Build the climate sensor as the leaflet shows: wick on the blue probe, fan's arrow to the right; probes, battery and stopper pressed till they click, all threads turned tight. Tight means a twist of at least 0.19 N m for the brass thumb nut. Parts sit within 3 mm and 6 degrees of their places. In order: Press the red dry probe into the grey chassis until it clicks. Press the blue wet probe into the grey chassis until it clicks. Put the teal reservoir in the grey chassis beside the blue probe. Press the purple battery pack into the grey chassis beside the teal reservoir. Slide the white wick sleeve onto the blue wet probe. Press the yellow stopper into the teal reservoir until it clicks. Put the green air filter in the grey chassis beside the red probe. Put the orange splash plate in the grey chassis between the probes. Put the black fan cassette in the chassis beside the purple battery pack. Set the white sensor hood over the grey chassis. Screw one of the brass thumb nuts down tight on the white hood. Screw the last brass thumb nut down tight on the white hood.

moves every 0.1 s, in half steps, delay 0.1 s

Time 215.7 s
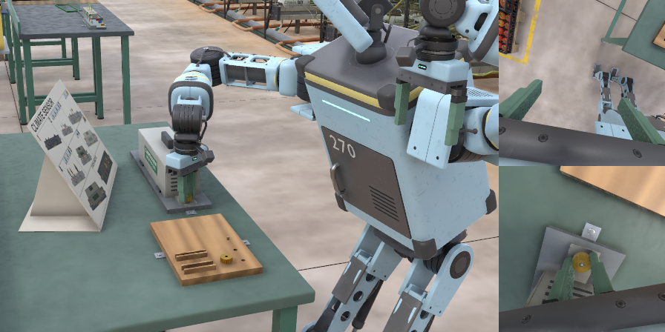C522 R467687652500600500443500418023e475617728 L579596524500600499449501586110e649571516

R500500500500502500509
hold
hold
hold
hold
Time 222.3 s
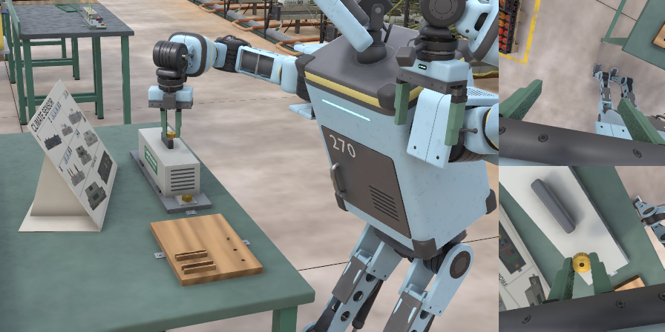C522 R453654682500600500600500503023e490612747 L579596524500600499449501586110e649571516

R462496597500460500500
R462498597500460500500
R464498597502460502500
R464496597502458502500
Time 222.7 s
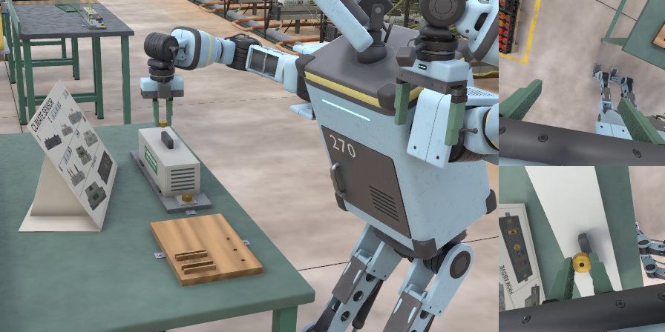C522 R445653704501600500595500532023e500613755 L579596524500600499449501586110e649571516

R462496597500460500500
R462500597500460500500e514506510
R464506595502460500500e508506508
R466516593502460500500e504504506
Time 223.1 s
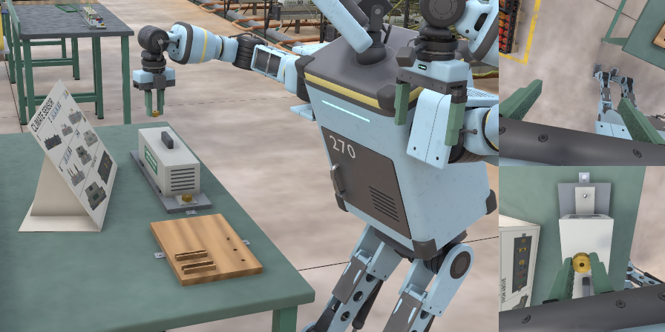C522 R436653725500600500580500560023e505613758 L579596524501600499449501586110e649572516

R467536583500460502500e504502504
R471562570500460502500e502504502
R479582550502460500500e498504500
R486590530502462500500e496504498
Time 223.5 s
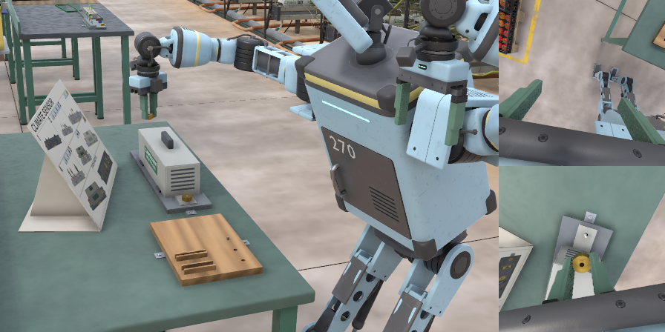C522 R430663743500600500559500581023e505614758 L579596524500600499449501586110e649572517

R492582514500468502500e496504498
R498564506500476502500e498504496
R500536502500488500500e498502496
R500510500500496500500e500502498
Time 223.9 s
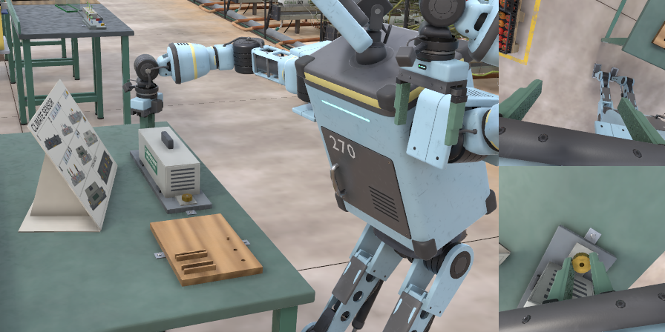C522 R428679746500600500540500591023e504615758 L579596524500600499449501586110e649572517

hold
hold
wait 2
R502502498
R506504496
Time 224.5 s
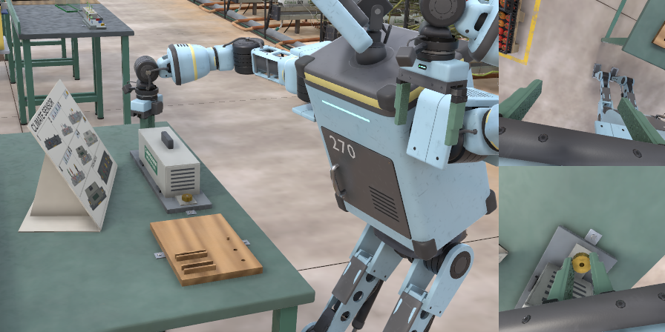C522 R428680746500600500540500592023e504615758 L579596524500600499449501586110e649572517

R508506496
R508508496
R508508494
R508506494
